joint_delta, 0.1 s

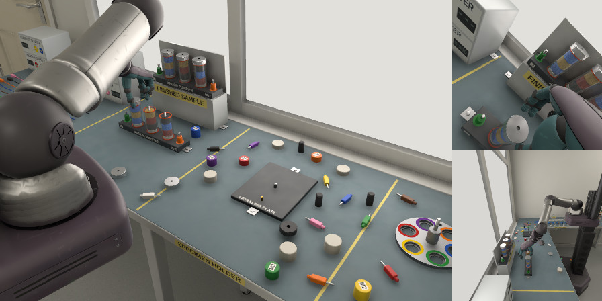R joints -35 79 51 60 81 -51 -97, 482 570 109, 0 0 -100, 92 40 0, 49, tips 9 15 124, 24 79 126, 6 78 125, -10 40 66, -21 39 59. Torso joints 785. Base. Camera -9 -524 665, 51 67 -55, 78 -62 -4

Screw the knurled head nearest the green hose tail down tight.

R490498500506499492513503t504497500i500500500r500500500l500500499 B500500500
